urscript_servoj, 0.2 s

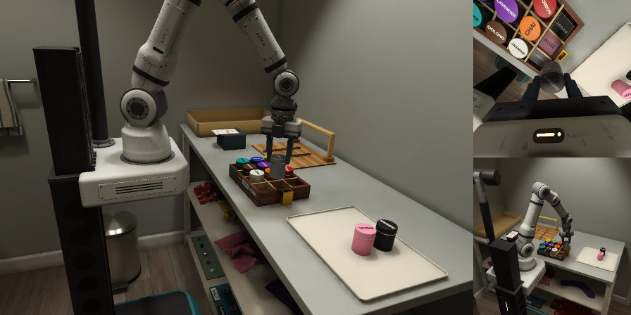R joints 26 19 127 -1 34 -71, 423 -177 161, 0 -1 -100, 72 -70 0, 47. Torso joints 591. Base. Camera -27 -955 497, 35 87 -36, 93 -36 4
servoj([0.4515, 0.3246, 2.2155, -0.0099, 0.6008, -1.2415])
rq_move(145)
set_torso([0.591])
set_base([0.000, 0.000, 0.0000])

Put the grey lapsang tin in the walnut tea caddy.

servoj([0.3900, 0.2881, 2.3059, -0.0027, 0.5512, -1.1864])
rq_move(158)
